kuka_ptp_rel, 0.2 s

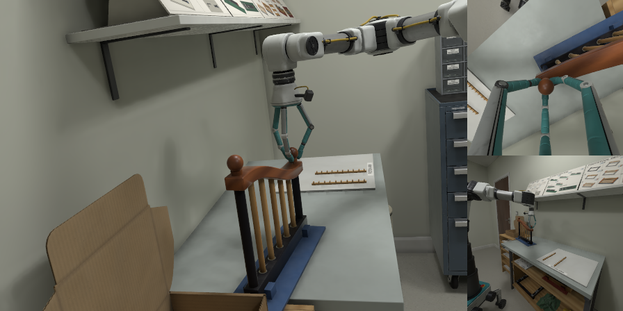R joints 55 80 -55 115 85 -92 36, 461 -472 232, 0 0 -100, 100 -5 0, 17, tips 0 -14 198, 15 8 199, -12 7 199. Torso joints 460. Base. Camera 824 637 560, -17 -95 -25, -97 21 -14

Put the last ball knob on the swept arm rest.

PTP_REL {A1 -0.80, A2 0.06, A3 0.80, A4 0.26, A5 -0.17, A6 -0.08, A7 23.74}
GRIP(2.1)
